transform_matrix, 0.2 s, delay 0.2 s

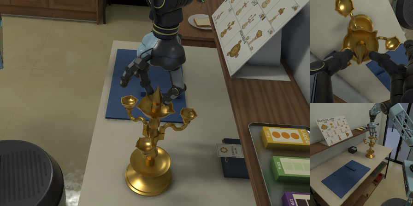R 579 -537 363, -1 0 -100, -50 86 0, 33, tips 0 -30 176, 30 96 176, 0 26 178, -30 99 175. Camera 301 -1159 906, 31 70 -65, 94 -34 8
matrix: -0.863 -0.504 -0.008 0.579 -0.504 0.864 -0.001 -0.537 0.007 0.003 -1.000 0.363; gripper: 0.033; thumb: 0.000 -0.030 0.176; index: 0.030 0.096 0.176; middle: 0.000 0.026 0.178; ring: -0.030 0.099 0.175

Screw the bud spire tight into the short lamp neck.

matrix: -0.864 -0.504 -0.008 0.555 -0.504 0.864 -0.001 -0.552 0.007 0.003 -1.000 0.413; gripper: 0.067; thumb: 0.000 -0.048 0.176; index: 0.030 0.120 0.161; middle: 0.000 0.045 0.178; ring: -0.030 0.123 0.158
